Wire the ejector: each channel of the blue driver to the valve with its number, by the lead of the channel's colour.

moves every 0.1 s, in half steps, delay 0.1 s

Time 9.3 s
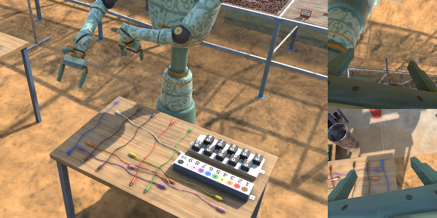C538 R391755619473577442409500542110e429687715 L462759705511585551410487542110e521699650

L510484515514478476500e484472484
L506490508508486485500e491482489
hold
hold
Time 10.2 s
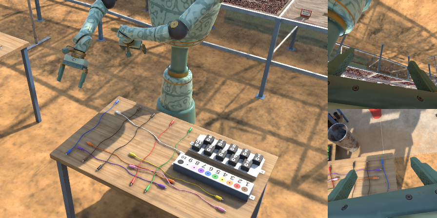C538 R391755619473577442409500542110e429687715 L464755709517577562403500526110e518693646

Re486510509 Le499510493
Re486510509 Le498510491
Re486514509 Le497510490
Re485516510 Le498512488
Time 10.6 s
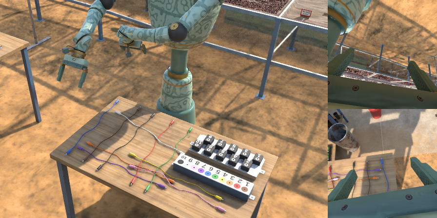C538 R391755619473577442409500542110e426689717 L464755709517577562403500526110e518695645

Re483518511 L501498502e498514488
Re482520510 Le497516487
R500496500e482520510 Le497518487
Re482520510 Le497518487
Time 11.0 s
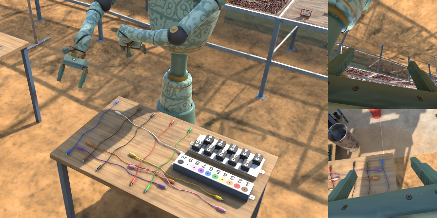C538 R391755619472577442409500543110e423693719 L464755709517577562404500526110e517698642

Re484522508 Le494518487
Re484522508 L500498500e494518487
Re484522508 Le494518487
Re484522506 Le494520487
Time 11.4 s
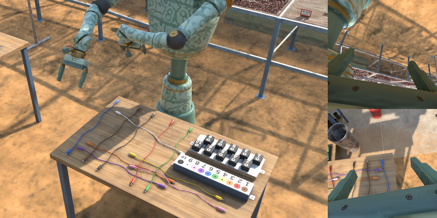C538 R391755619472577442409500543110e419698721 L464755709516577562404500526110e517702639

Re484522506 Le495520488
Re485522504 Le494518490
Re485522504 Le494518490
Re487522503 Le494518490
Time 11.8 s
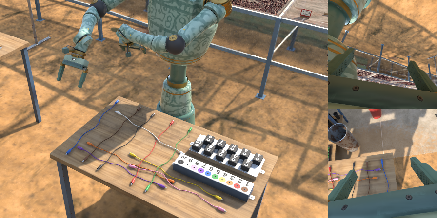C538 R391755619473577442409500542110e415703722 L464755709517577562404500526110e515706636

Re487522503 Le494518490
Re487522503 Le494518490
Re488522502 L498500501e492518491
R501500502e488522502 Le492518491
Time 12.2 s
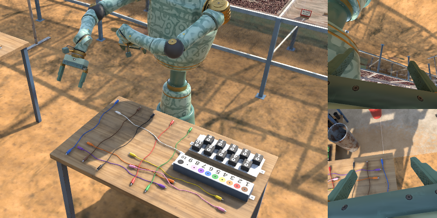C538 R391755619473577442409500542110e413708723 L464755709517577562404500526110e514710633

Re488520502 Le492518491
Re490522501 Le494518490
Re490522501 L500498500502498499500e495518491
Re492520499 Le494518492
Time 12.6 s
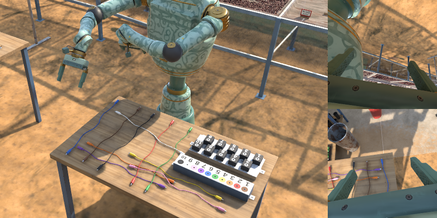C538 R391755619473577442409500542110e410713724 L464755709517577562404500526110e512714631

Re492518499 L501500502500500500500e494514492
R500500500e492514499 L501500502e493512495
Re494512500 Le495510497
Re496510498 Le496510498
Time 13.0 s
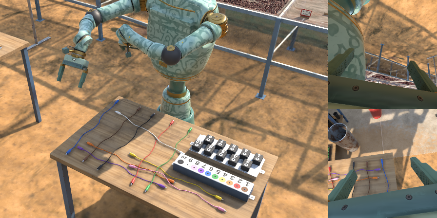C538 R391755619473576442409500543110e408717724 L464755709517577562403500526110e511717630

Re496510498 Le496508498
L501502502
Re497506500 Le497506500
R501500502
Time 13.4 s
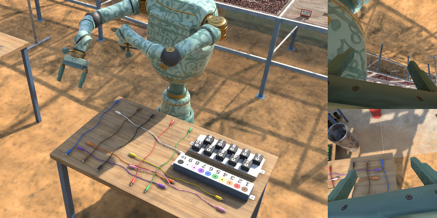C538 R391755619473576442409500542110e407718723 L464755709517577562403500526110e511719629

hold
hold
hold
hold
R500506500 L500504500
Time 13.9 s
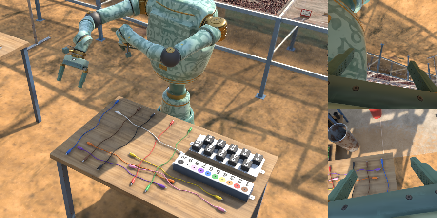C538 R391755619473576442409500542110e407719724 L464755709517577562403500526110e510719629

R500514500e499514498 L500512500e497498497
R500524500e496524498 L500522500e495502494
R500532500e494534500 L502532499e496514493
R500540500e494540500 L500540500e495524494
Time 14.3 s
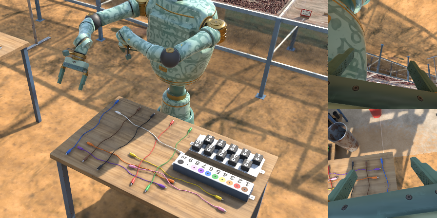C538 R391759619473577442409500542110e407722723 L464759709517577562403500526110e510720628

R500548500e494544500 L500548500e495532494
R501548502e494544500 L500546500e495534494
R501542502502500499500e494540500 L500540500e495530494
R500534500e493538498 L503536500e495528494
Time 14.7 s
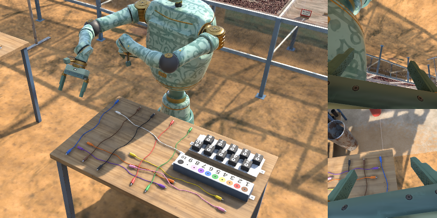C538 R391770619473577442409500542110e405731723 L464769709517576562403500526110e509726627

R500536500e492540499 L501536502e494532492
R500542500e492544499 L500542500e494538492
R500542500e492544499 L500542500e494538492
R500540500e492542499 L500540500e494536492
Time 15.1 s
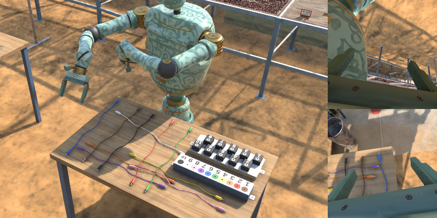C538 R391779619473577442409500542110e404740723 L464778709517576562403500526110e508734626

R503538500e490542501 L501538502502500499500e492534494
R501540502e490544501 L501540502e492536494
R500540500e490542501 L500540500e494536492
R500538500e490540498 L500536500e492534491
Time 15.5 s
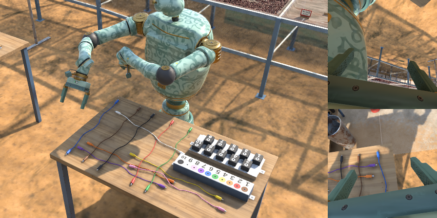C538 R390788619473577442409500542110e402750723 L464787709517576563403500526110e506741624

R501538502e489542499 L502538499e491536492
R503540500e489544499 L501540502e491536492
R500540500e489544499 L501540502e491536492
R500538500e489544499 L500538500e491536492
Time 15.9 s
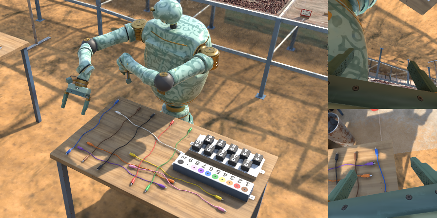C538 R391797619473577442409500542110e399759723 L464796709517576563403500526110e504749622

R501538502e489544499 L500538500e491536492
R501538502e489542499 L501540502e489534491
R500538500e487544497 L501540502e489532491
R500538500e487544497 L501538502e489534491
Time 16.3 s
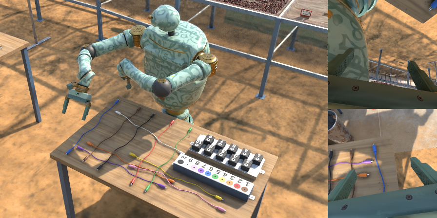C538 R391805619473577442409500542110e397769722 L464805709517576563403500526110e502757620

R501534502e487542497 L503536500e489532491
R503528500e487538497 L501530502498500501500e488526492
R503520500e487532497 L501522502e489516493
R501508502498500501500e493518501 L501512502e493504495
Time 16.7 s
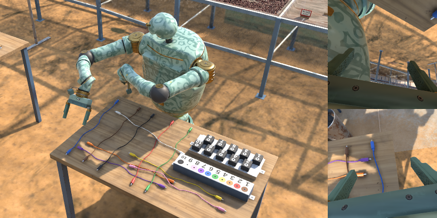C538 R391813619473577442409500542110e394778722 L464812709517576562403500526110e499764618

Re498506501 L501502502
R503496503
hold
R500504500
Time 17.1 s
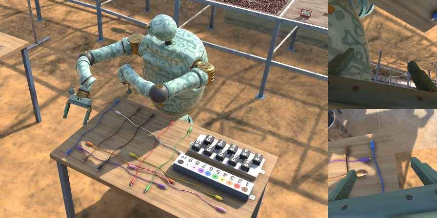C538 R391812620473576442409500542110e393780722 L464813709517577562403500526110e499764618

hold
R500502494500500500460 L496504498500500500460
R500508484500500500460 L485510497500500500460
R499520467500500500460 L468518496500500500460
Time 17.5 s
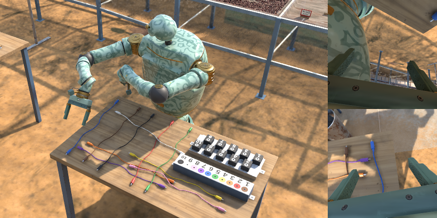C538 R391813618473576442409500542086e393780722 L463813709517577562403500526092e498764618

R498532447500500500473 L448530491500500500467
R496536436 L434538487
R498540432 L429540487
R497536440e533504443 L437534487498500501500
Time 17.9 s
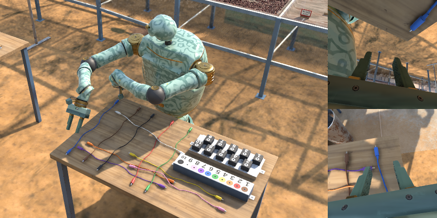C538 R390820607473577442409500542044e398783712 L451820707517576562404501526044e495770623

R497524456e525494458 L454526492
R499510474 L473516496e491522518
R502504490 L489506499
hold
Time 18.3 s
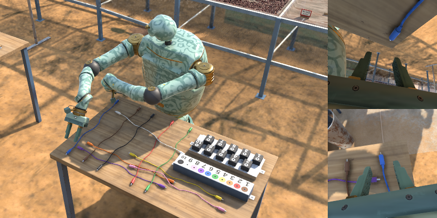C538 R389825598473577442409500542044e404783703 L442825705517576562404500526044e491775629

R500498500
hold
B501500500
B505501500
B509501501
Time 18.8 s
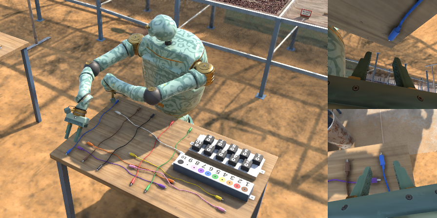C538 R389825598473577442409500542044e404783702 L442825705517577562403500526044e491775629

B512501501
B512501501
B508501500
hold
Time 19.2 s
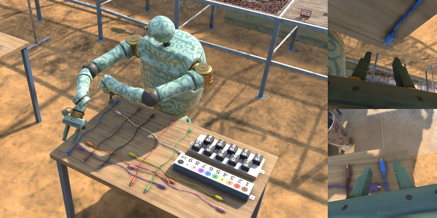C538 R387826594473577442409500542044e401783698 L439825701517577562403500526044e489775625

hold
hold
hold
R499502496 L497502497
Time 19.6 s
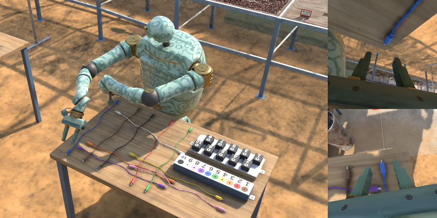C538 R386825593473577442409500542044e401783698 L439825700517577562403500526044e488775625

R496502493 L495504497
R499502490 L490504498
R503504487 L489504499e496514511
L493502501
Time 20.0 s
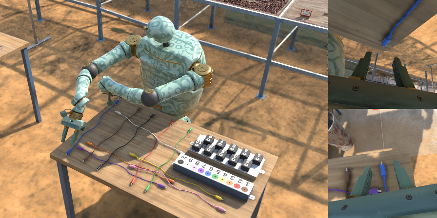C538 R386826592473577442409500542044e402784696 L437826700517577562403500526044e488776625

hold
hold
hold
hold
R503512500500500500477 L503512503500500500480
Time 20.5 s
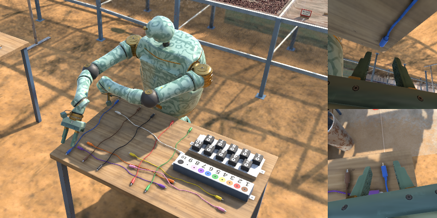C538 R386826591473577442409500542044e403784695 L436826700517577562403500526044e488778626

R504528502 L504528505
R504544502500502500500 L504540505
R503548500 L504546505
R503536500 L503536503
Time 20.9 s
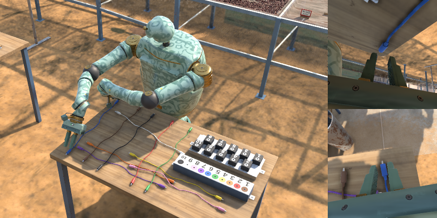C538 R386832591473577442410500543021e404787695 L437832700517577562403500526024e488781627

R501522502 L501522502
L501510502
R501502502
hold
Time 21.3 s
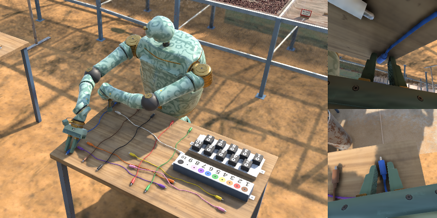C538 R387838591472577442410500543021e406790695 L437837701517576562403500526024e488784628

hold
L503502500
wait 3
R501496502
hold
R500498500
hold
